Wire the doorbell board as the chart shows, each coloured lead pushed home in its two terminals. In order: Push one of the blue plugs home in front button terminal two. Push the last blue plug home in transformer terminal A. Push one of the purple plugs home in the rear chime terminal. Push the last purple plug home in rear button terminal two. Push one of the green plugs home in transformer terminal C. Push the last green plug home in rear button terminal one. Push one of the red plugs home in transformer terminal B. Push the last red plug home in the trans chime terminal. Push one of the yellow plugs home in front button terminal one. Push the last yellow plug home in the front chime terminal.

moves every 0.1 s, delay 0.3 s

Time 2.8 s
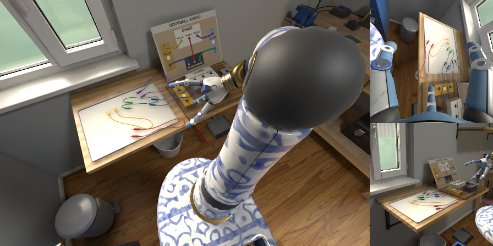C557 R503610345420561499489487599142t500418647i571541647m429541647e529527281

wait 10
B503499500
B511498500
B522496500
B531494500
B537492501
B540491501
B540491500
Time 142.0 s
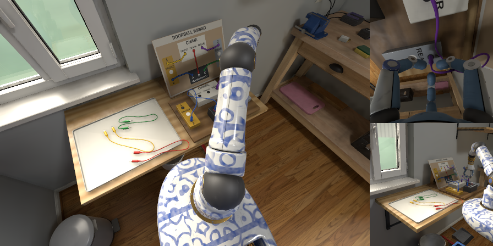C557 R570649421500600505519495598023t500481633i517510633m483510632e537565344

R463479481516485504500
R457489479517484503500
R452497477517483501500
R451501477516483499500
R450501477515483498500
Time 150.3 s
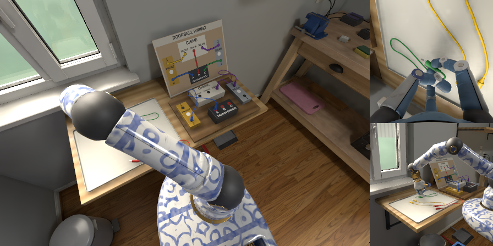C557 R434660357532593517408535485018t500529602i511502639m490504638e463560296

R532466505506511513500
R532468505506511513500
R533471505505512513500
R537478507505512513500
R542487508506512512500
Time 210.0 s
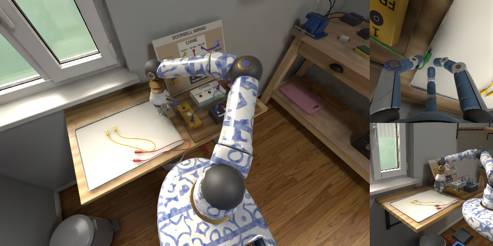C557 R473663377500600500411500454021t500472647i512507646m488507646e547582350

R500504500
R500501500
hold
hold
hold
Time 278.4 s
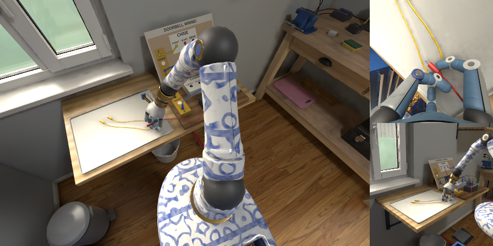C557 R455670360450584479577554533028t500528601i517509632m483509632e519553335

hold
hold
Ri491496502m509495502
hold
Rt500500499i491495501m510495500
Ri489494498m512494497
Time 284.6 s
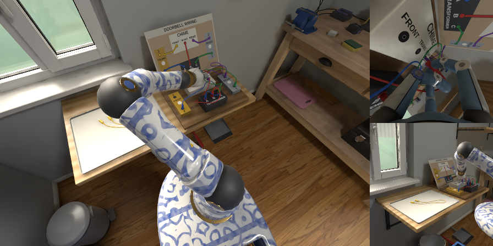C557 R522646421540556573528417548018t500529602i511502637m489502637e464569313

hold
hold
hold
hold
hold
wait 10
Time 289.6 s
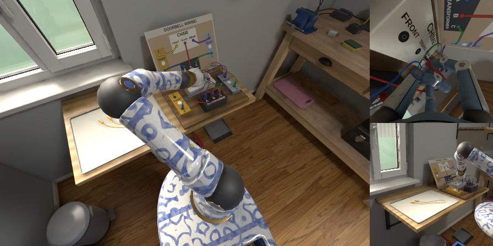C557 R522646421540556573528417548018t500529602i511502637m489502637e464569313

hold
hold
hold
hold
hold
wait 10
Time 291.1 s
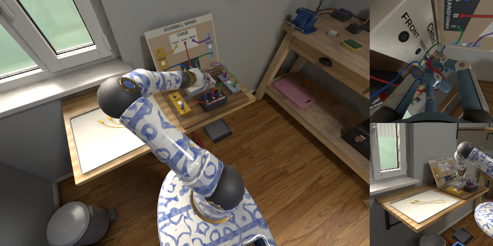C557 R522646421540556573528417548018t500529602i511502637m489502637e464569313

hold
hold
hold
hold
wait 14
R496504501
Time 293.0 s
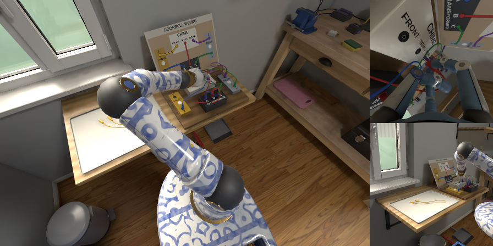C557 R522646421540556573528417548018t500528602i511502637m489502637e464569313

R492508501500499499500
R494509501
R499508501
R503505501
R503503501
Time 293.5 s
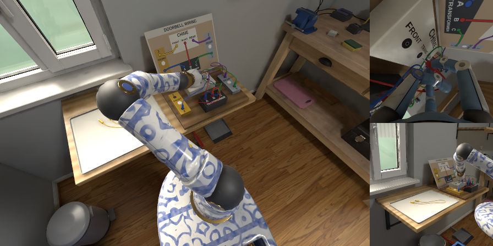C557 R520649422540555573527417548018t500529602i511502637m489502637e462572313

R504502502
R503502502e499504503
R502502501e498504501
R500502499e498503500
R499503499e498503499
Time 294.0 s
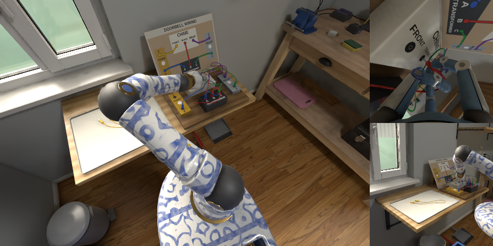C557 R522651422540555573527417548018t500528602i511502637m489502637e462575315

R499503499e498504500
R499504499e498504500
R499505499e498504500
Re498503500
hold
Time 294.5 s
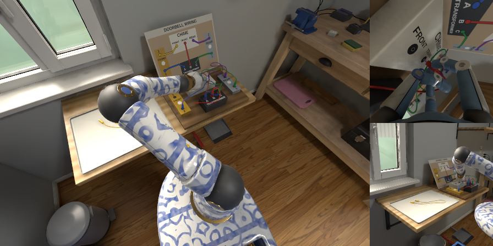C557 R521653422540555573527417548018t500529602i511503637m489503638e461577315

R500500500
hold
hold
Rt500500499i508505498m492505498
Ri508506499m492506499
R500499500i508507498m493507498
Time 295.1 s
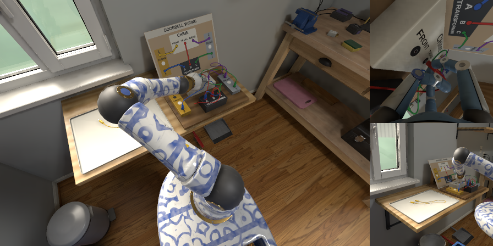C557 R521654422540555573527417548018t500528602i511503638m489503638e460577315

Ri513509504m487509504
Ri510507506m489507506
Rt500500501i503503505m496503505
Ri499500504m500501504
Ri499500504m501500504
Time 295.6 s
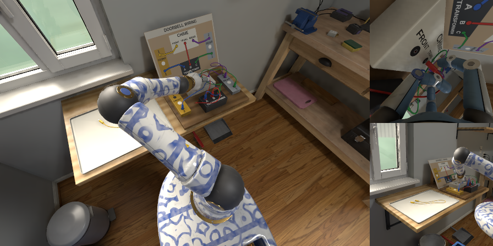C557 R521653422540555573527417549039t500528601i524513639m476513639e461577315

Ri501501504m499501504
Ri502501503m498501503
Ri501501502
Rm499501501
R500500499t500489512i510506498m490506498
R498499496t500463528i505503491m495503491
R497497493t500455528i500500487m500500487
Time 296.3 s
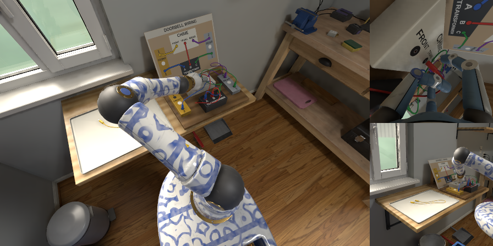C557 R521653422540555573527417548043t500529602i526515646m474515646e461577315

R497494493498500501500i495497489m505497489
R497496494495500503500i492496494m507496494
R498498497489500506500i491495498m508495498
R500499499483500508500i490494500m509495500
R502495504481500510500t500502499i494496497m506497497
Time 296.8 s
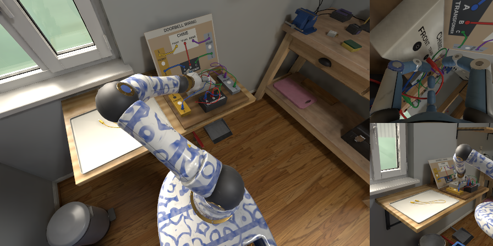C557 R520651419538559571529419552033t500486631i526515633m475515633e464569313

R502492507481499510500t500511494i488493490m512493491e594466524
R502491507481499511500t500516491i484491487m516491487e573486520
R502496506479499512500t500494503i501501503m498501503e555502522
R505503510472500515500m494503508e550520534
R506507513468500518500i507504507
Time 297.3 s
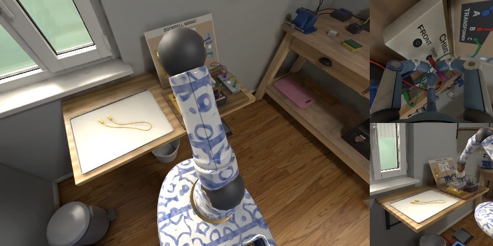C557 R520650420527584547541446574004t500494626i510506625m490506625e506547325

R505507511474499516500m497502504
R503505505484499510500m498502501
R501503501493500505500
hold
Rm499501501
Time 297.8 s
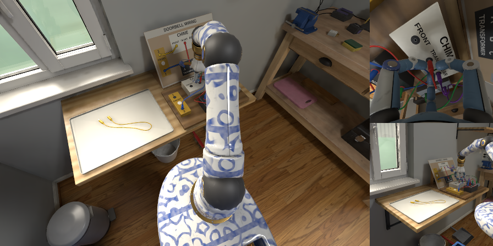C557 R522653423504600505547493588020t500482633i515509632m484509633e525562343

R501500500
hold
Rm500501500
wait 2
R501501500t500505500i496497501m505497500
R502501500499500500500
R502501500t500505500i496497500m505497500
Rt500505500i495497500m505497500
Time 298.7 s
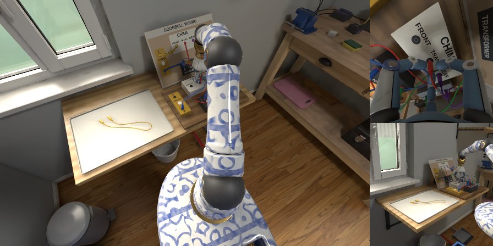C557 R522653423502600504548496588021t500482633i515509632m484510633e526563344

R501500499t500499500i495497500m505497500
Rt500501499i498499499m502499499
R500502499t500509494i488493490m512493490
R498503499t500518488i479489480m521488480
R498505499t500521483i474486473m526485473
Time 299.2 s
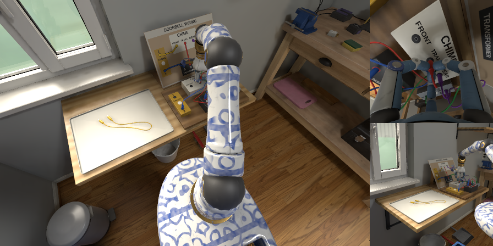C557 R523653423502600503548497588009t500486633i510505634m490506634e526564344

R500507500m525486474
R500508500
R500510500t500520484
R500510500
R500508500
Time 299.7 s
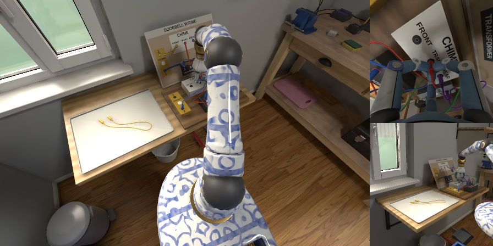C557 R522654423502600503548496588007t500488632i510506632m491506632e526564344

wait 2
Rt500518486i477486477m522487478
R501507500t500508493i487492489m512493489
R501506500t500497499i501500498m498501498
R501504500t500493501i507504501m493504501
R500500500t500492502i508505501m491505502
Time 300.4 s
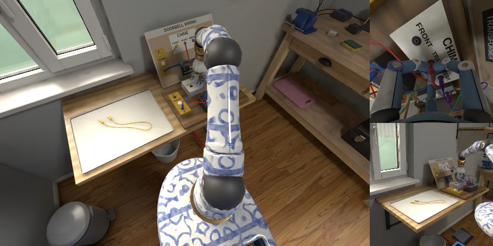C557 R522656423502600503548496588007t500488632i510506632m491505632e526564344

R500494500t500493502i507505502m491505503
R500485500t500498500i503502500m493504502
R500478500i500500501
R499472499501501501500i499499500
R496469498502502501500t500501500m499501501
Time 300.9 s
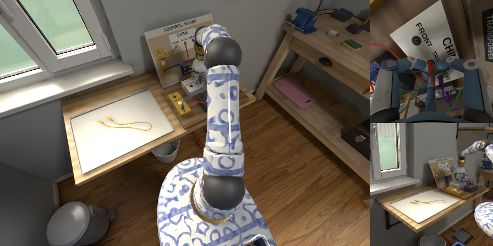C557 R522653422502600503548496588025t500480633i518511633m482510632e526563343

R488468493506506503500
R479471487510510506500m502499500
R469479481513513508500m503498499
R461489478513515509500
R456496476513516511500
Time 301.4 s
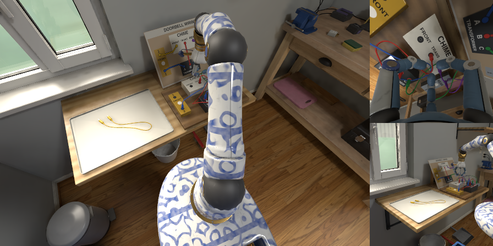C557 R517637420498599512556491583025t500481632i517510633m480511634e525552334

R455499475512517512500
R455500475510517513500m501500500
R454501476509517514500
R454501475508517515500
R454501475507516515500
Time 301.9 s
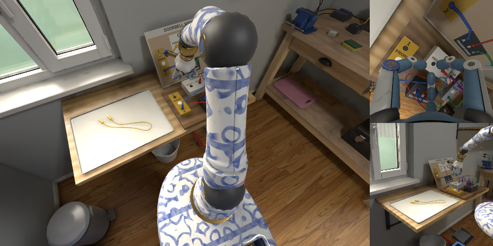C557 R494634408486592537580488559023t500481632i517510633m483510633e519538315

R455501476505517516500
R455501476502517517500
R454500476500516517500
R454500476499516517500
R454501476497517517500
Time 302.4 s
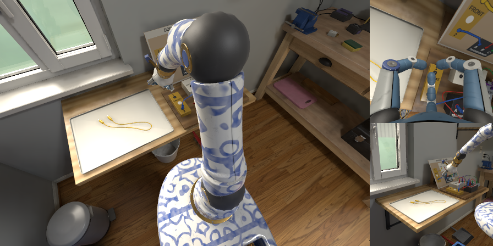C557 R468634395476582552595509530023t500481632i517510633m483510633e510534302

R454501476495516517500
R454501477493515516500
R455503478492515515500
R459511479490515514500
R463518481488515514500
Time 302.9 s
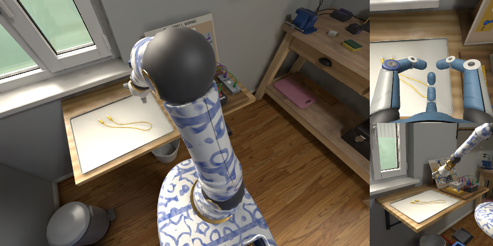C557 R446635384468577556593537502023t500481632i517510633m483510633e500534295

R466525483486514513500
R467529484486514512500
R469531485485513510500
R470530485484512509500
R475525488488509507500
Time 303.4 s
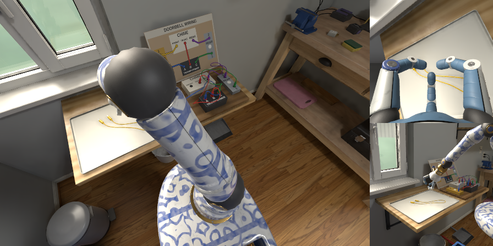C557 R423646372463580548574556464023t500481632i517510633m483510633e484541294

R481519490492506504500
R488512493
R494506497499500501500
R498502499
R500500500
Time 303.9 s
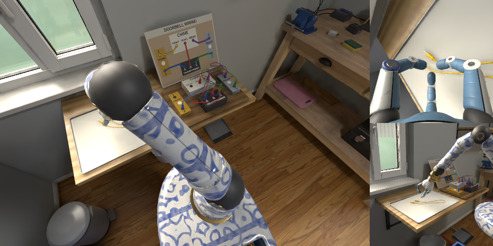C557 R411658366461584538561554443023t500481632i517510633m483510633e475549298

hold
hold
hold
Rt500512506
Rt500515501
Rt500521491
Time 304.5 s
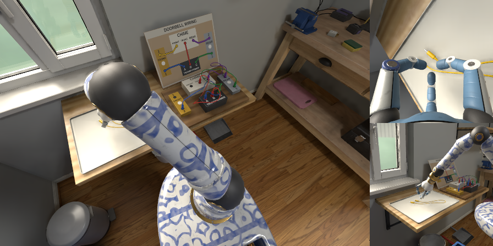C557 R410659366461584538561554443023t500481632i517510633m483510633e475549298

Rt500524484
Rt500522482
Rt500519481
Rt500516480
Rt500511486
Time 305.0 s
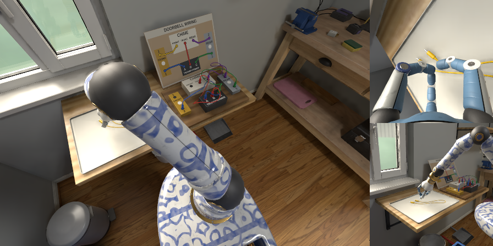C557 R410659366461584538561554443015t500508624i517510633m483510633e475549298

hold
hold
R496504503499498500500
R492510507499496500500t500500501
R488516512500494500500t500500501
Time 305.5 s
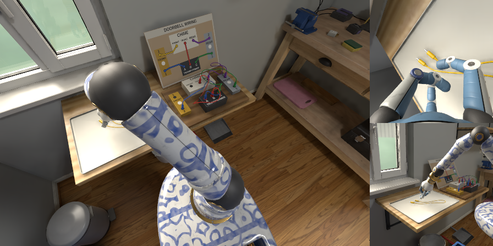C557 R410659366461584538561554443029t500528602i517510633m483510633e475549298

R486519513500492500500
R488519511500494501500
R492516507500497501500
R496511503t500500499
R499507501t500500498
